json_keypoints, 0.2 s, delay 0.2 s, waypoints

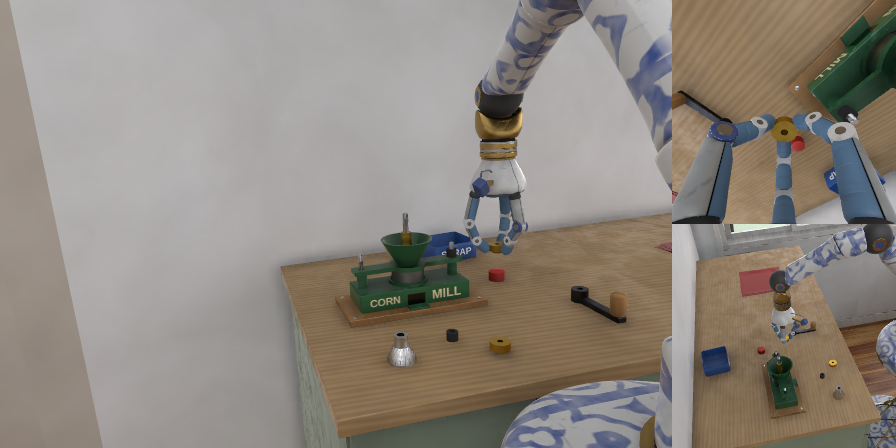R 578 -59 106, 0 1 -100, 96 26 0, 23, tips 0 -20 147, 17 10 147, -17 9 146. Base. Camera -213 364 369, 96 -17 -23, -19 -98 -8
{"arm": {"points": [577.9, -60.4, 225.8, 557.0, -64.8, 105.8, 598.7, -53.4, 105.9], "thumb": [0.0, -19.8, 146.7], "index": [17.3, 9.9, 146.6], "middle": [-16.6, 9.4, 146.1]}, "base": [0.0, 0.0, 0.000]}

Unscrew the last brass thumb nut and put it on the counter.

{"arm": {"points": [551.5, -97.4, 155.9, 539.1, -103.8, 35.8, 564.4, -89.4, 35.9], "thumb": [0.0, -5.8, 140.7], "index": [0.4, 0.0, 137.7], "middle": [-0.7, -0.2, 137.3]}, "base": [0.1, -0.1, 0.000]}
